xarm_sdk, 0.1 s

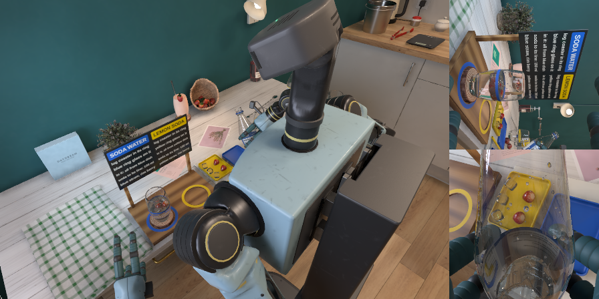R 387 -263 165, 50 41 -76, 31 -91 -28, 37, tips 19 -26 129, 19 27 130, -19 32 131, -19 -30 131. L 311 308 167, 86 -51 -7, 3 -8 100, 112, tips 19 66 131, 19 -66 131, -19 -66 131, -19 66 131. Base. Camera -126 384 823, 53 -54 -65, -73 -68 -4
right.set_servo_cartesian([387.1, -262.5, 164.9, -159.9, -35.5, 7.1])
right.set_gripper_position(284)
right.move_thumb(18.5, -26.2, 129.3)
right.move_index(18.6, 27.3, 129.8)
right.move_middle(-18.6, 31.7, 130.6)
right.move_ring(-18.6, -30.5, 130.6)
left.set_servo_cartesian([311.5, 308.0, 166.6, 93.9, -3.0, 59.1])
left.set_gripper_position(850)
left.move_thumb(18.6, 66.1, 131.1)
left.move_index(18.6, -66.1, 131.0)
left.move_middle(-18.6, -66.1, 131.0)
left.move_ring(-18.6, 66.1, 131.0)
base.move(0.0, 0.0, 0.0)

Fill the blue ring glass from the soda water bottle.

right.set_servo_cartesian([380.4, -346.1, 161.4, -168.4, -37.1, 1.1])
right.set_gripper_position(170)
right.move_thumb(18.5, -13.8, 126.0)
right.move_index(18.6, 6.6, 124.0)
right.move_middle(-18.6, 6.8, 123.6)
right.move_ring(-18.6, -5.4, 123.6)
left.set_servo_cartesian([311.3, 308.1, 166.5, 93.9, -3.0, 59.2])
base.move(-0.2, -0.2, 0.0)
